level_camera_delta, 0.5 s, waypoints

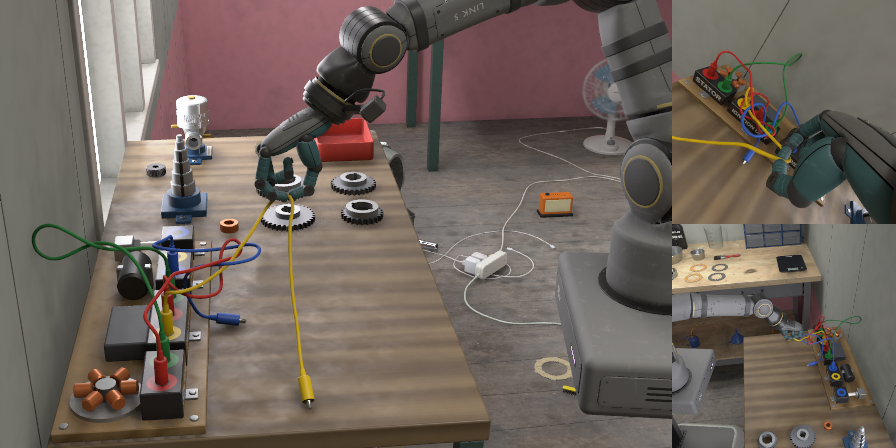R -60 482 1079, 1 99 -10, -100 0 -10, 0, tips 15 33 91, 16 44 92, 5 38 52. Camera 645, 0 43 90, 100 0 0

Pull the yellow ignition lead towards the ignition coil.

R500502506500500500501t501510494i502490494m500500501
